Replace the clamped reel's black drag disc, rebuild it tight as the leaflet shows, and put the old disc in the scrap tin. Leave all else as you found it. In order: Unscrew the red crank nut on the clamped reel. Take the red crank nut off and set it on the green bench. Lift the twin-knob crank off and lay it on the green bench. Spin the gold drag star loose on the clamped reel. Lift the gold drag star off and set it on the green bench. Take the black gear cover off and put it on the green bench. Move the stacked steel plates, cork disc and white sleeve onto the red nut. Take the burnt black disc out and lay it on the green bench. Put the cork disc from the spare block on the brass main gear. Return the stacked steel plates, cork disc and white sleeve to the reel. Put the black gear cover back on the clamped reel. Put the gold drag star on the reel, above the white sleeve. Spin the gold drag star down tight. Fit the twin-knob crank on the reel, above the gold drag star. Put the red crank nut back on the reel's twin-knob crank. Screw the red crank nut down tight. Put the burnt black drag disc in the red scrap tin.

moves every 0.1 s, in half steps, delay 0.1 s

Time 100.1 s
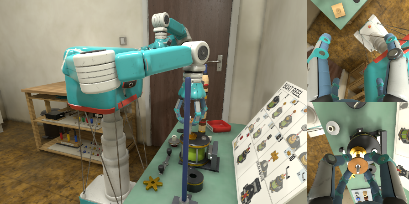C516 R530555389500600500522500402038t500475623i525500623m500527623r473500623e467511357 L509517491500600500467500406126t500573623i573500623m500427623r427500623e546480552

R499496502
hold
R499498502
R499510502501510498500
R499524502501522498500
R499532502500528500500
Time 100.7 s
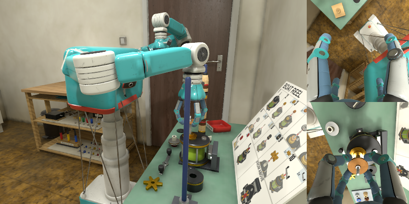C516 R530556389500600500517500401038t500475623i525500623m500527623r473500623e467512356 L509517491500600500467500406126t500573623i573500623m500427623r427500623e546480552

R499534502500528500500
R499530502498526499500
R499522502498522499500t500501500m499497499r502501499
R499512502500512500500i499500500m500499500r501500500
R500506500t500499500i501500500m500501500r499500500
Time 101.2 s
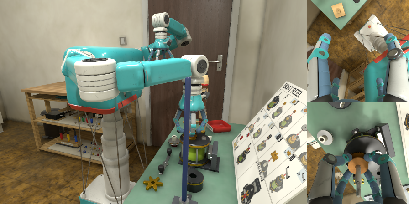C516 R530565389500600500494500400039t500475623i525500623m500528623r473500623e466516356 L509517491500600500467500406126t500573623i573500623m500427623r427500623e546480552

Rt500497500i502500500m500502500r498500500
Rt500496500i504500500m500503500r496500500
R497496501t500495500i505500500m500504500r496500500
Rt500495500i506500500
hold
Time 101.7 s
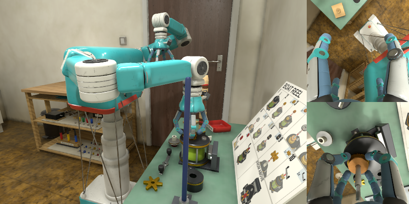C516 R530565390500600500493500400047t500471623i529500623m500531623r469500623e466516356 L509517491500600500467500406126t500573623i573500623m500427623r427500623e546480552

hold
R498474499
R500450500
R500434500
R497426501
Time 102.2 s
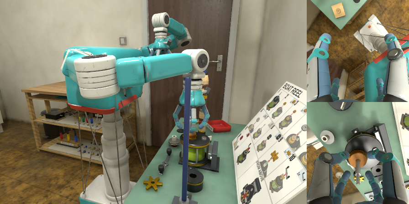C516 R530558390500600500494500400051t500468623i533500623m500533623r468500623e467514356 L509517491500600500467500406126t500573623i573500623m500427623r427500623e546480552

R490422507
R482428516500498500500t500497500i502500500m500503500r497500500
R461460537500494500500
R441500556500492500500i502500500m500502500
R443538562500490500500
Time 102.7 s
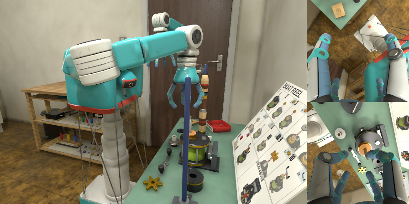C516 R524543396500600500497500400056t500465623i534500623m500535623r465500623e466506356 L509517491500600500467500406126t500573623i573500623m500427623r427500623e546480552

R456562561500490500500
R479576559502490501500
R499582555502490501500
R511584543500492500500
R513580528500494500500
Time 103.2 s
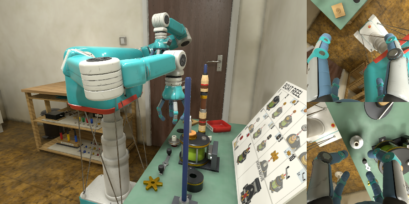C516 R518563411500600500506500400057t500465623i535500623m500535623r465500623e469515358 L509517491500600500467500406126t500573623i573500623m500427623r427500623e546480552

R508566515
R503546508501498498500
R499522502
hold
hold
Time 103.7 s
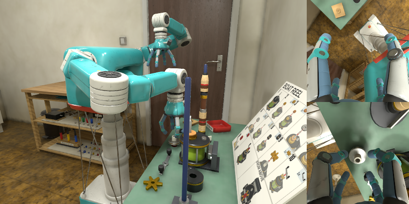C516 R520577414500600500508500400057t500465623i535500623m500535623r465500623e471524361 L509517491500600500467500406126t500573623i573500623m500427623r427500623e546480552

hold
R499512502
R499526502
R497532501
R497532501
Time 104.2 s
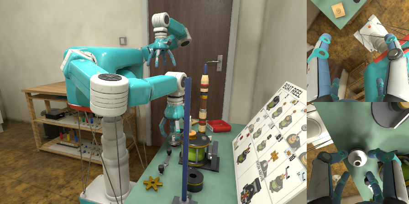C516 R520581414500600500508500400057t500465623i535500623m500535623r465500623e471526361 L509517491500600500467500406126t500573623i573500623m500427623r427500623e546480552

R497532501
R499524502t500503500i496500500m500495500r504500500
R499514502t500504500i495500500r505500500
Rt500504500i495500500m500495500r505500500
R498498499t500504500i495500500m500495500r505500500
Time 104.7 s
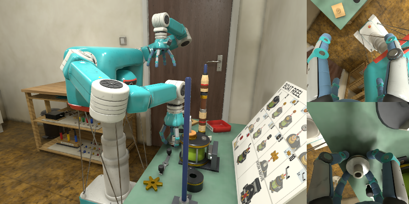C516 R520588414500600500508500400050t500468623i532500623m500531623r468500623e471530362 L509517491500600500467500406126t500573623i573500623m500427623r427500623e546480552

Rt500504500i495500500m500495500r505500500
Rt500504500i495500500m500495500r505500500
Rt500500501i499500500m500499500r501500500
Rt500503499i494500498m500494498r506500498
Rt500507498i489500496m500488496r511500496
Rt500507497m500489496
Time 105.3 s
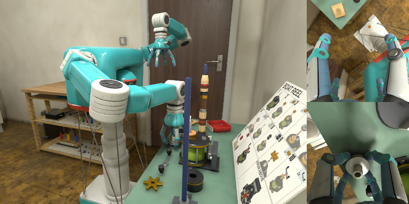C516 R520588414500600500508500400043t500471623i528500623m500528623r472500623e470530362 L509517491500600500467500406126t500573623i573500623m500427623r427500623e546480552

hold
hold
R498478499
R496458498
R487440494
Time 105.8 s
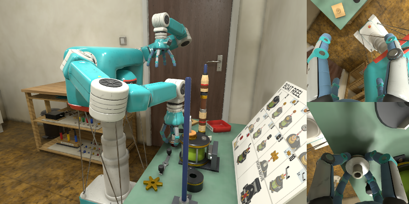C516 R519585414500600500508500400042t500472623i528500623m500527623r472500623e470529361 L509517491500600500467500406126t500573623i573500623m500427623r427500623e546480552

R477428487
R472420476
R473418472
R484416468e476446480
R497418463e480446486
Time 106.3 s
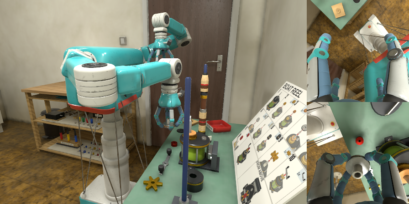C516 R513565409500600500508500400042t500472623i528500623m500527623r472500623e465519356 L509517491500600500467500406126t500573623i573500623m500427623r427500623e546480552

R511420461
R522422457
R532430455499500502500
R542442453
R554468455
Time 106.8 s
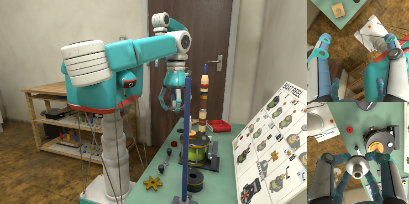C516 R519545397500600500508500400042t500472623i528500623m500527623r472500623e462506354 L509518491500600500467500406126t500573623i573500623m500427623r427500623e546480552

R558498461
R541520473
R519530487
R506520496
hold
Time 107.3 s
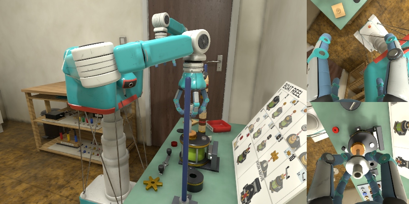C516 R530548389500600500508500400042t500472623i528500623m500527623r472500623e467507357 L509518491500600500467500406126t500573623i573500623m500427623r427500623e546480552

hold
hold
R497502501500508500500t500505498i491499497m500491497r509499497
R497508501500516500500t500504499i493499498m500493498r507499498
R496512503500522500500t500503499i494499498m500495498r505499498
R497514501498528499500t500502500i495499499r505499499
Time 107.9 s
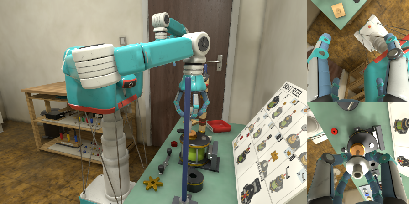C516 R530549389500600500502500400042t500471622i528500623m500527623r472500623e467508357 L509517491500600500467500406126t500573623i573500623m500427623r427500623e546480552

R499514502498530499500i496499499m500496499r504499499
R499512502501526498500i496499499r504499499
R497510501500506500500t500502499i496499499m500497499r504499499
R497506501500486500500i497499499r503499499
R499504502500476500500i497499499r503499499
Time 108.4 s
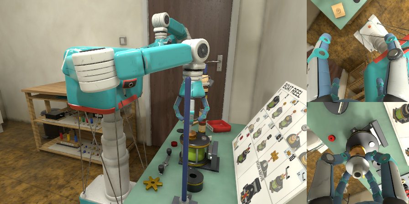C516 R530553389500600500482500402043t500471623i528500623m500528623r472500623e466510356 L509517491500600500467500406126t500573623i573500623m500427623r427500623e546480552

R502502501500474500500i497499499m500497499r503499499
R499502502500472500500i497499499r503499499
R496500503500474500500i497499499r504499499
R496500500502474501500i497499500r503499500
R496500498502474501500i497499500r503499500
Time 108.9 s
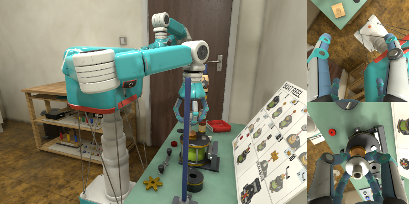C516 R530554389500600500506500400043t500471623i528500623m500528623r471500623e466511356 L509517491500600500467500406126t500573623i573500623m500427623r427500623e546480552

R499500497500474500500r503499500
R501502498500474500500
R500500500500474500500
R498496504500476500500
R498496504500486500500
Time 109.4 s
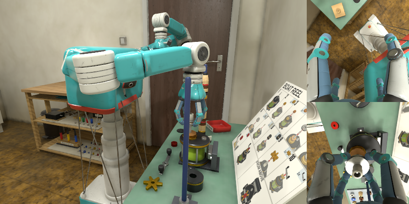C516 R530555389500600500531500405043t500471623i528500624m500528623r471500624e466511356 L509518491500600500467500406126t500573623i573500623m500427623r427500623e546480552

hold
hold
R497498501500528500500
R498498499500554500500
R498500499499564497500i497499499m500498500r504499499
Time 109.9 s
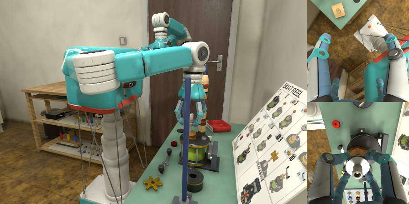C516 R530555389500600500529500404044t500471623i528500624m500528623r471500624e466511356 L509517491500600500467500406126t500573623i573500623m500427623r427500623e546480552

R497500501499566497500
R497500501500562500500
R499500502500550500500
R499500502500506500500
R497500501500460500500i497499499m500497499r503499499
